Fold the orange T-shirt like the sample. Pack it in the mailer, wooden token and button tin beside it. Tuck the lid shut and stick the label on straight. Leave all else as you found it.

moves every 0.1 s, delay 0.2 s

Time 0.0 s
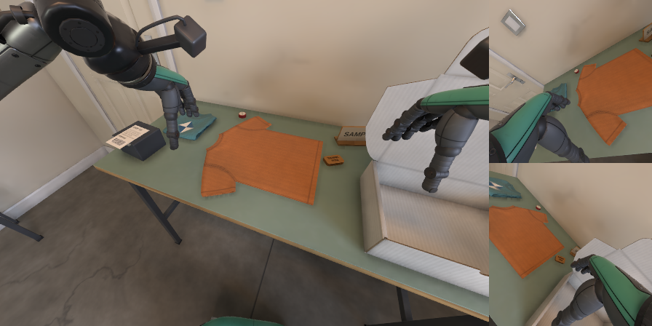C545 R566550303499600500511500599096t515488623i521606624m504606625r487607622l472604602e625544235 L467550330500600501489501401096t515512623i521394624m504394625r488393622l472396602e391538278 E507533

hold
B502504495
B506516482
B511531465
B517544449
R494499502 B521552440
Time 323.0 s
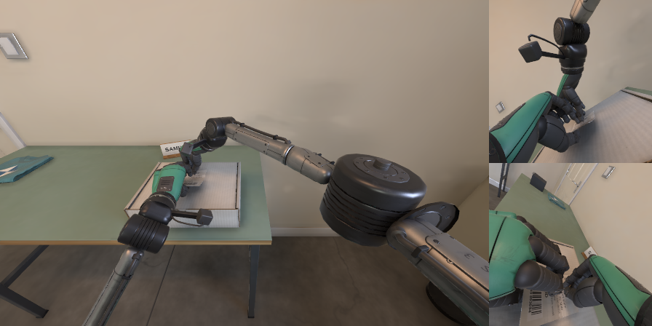C534 R455586368488599508416486552000t514542624i521552626m504550626r488551622l473553609e541542293 L457582351498567574506574433022t515472624i521435625m504435625r488435622l473432610e426608231 E500522

hold
Lt499500500
hold
hold
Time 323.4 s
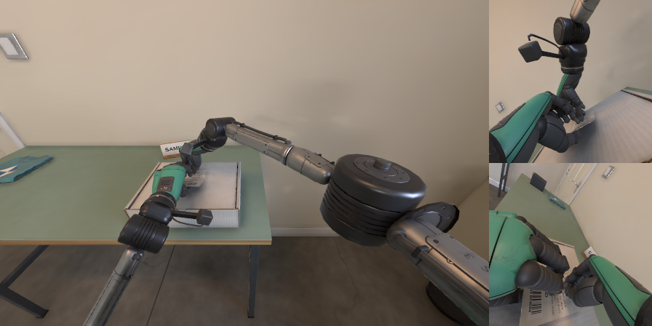C534 R456586368488599508416486552000t514544623i522551625m504549625r488551622l473553609e541542293 L457582351498567574506574433022t515472624i521435625m504435625r488435622l473432610e426608231 E500522

Ri498492497
hold
L499500501
hold
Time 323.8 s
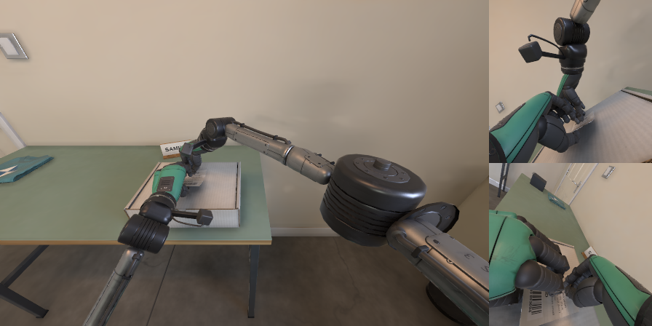C534 R455586368488599508416486552000t514544623i522551626m504549625r488551622l473553609e541542293 L457582351498567574506574433022t515472624i521435625m504435625r488435622l473432610e426608231 E500522

hold
L499500500
L499500498
L499500497
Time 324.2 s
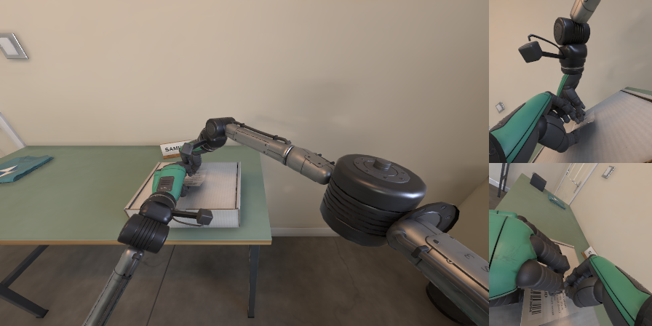C534 R455586368488599508416486552000t514544623i521551626m504549625r488551622l473553609e541542293 L457582351498567574506574433022t515472624i521435625m504435625r488435622l473432610e426608231 E500522

L500499497
L500499497
L500499496
L500500496
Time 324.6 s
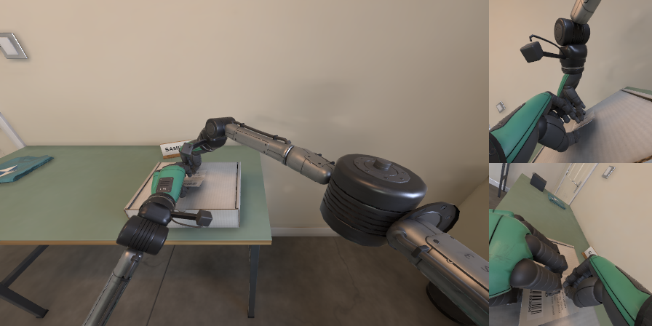C534 R455586368488599508416486552000t514544623i521551626m504549625r488551622l473553609e541542293 L457582350498567574506574433021t515471624i521435625m504435625r488435622l473432610e426608230 E500522

L500501497
hold
hold
hold
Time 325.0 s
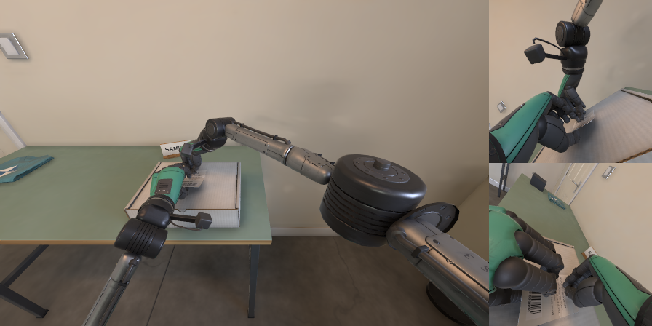C534 R455586368488599508416486552000t514544623i521551626m504549625r488551622l473553609e541542293 L457582349498567574506574433022t515472624i521435625m504435625r488435622l473432610e426608229 E500522

L500500499
L500500497
L499500495
L499500495
L500500494
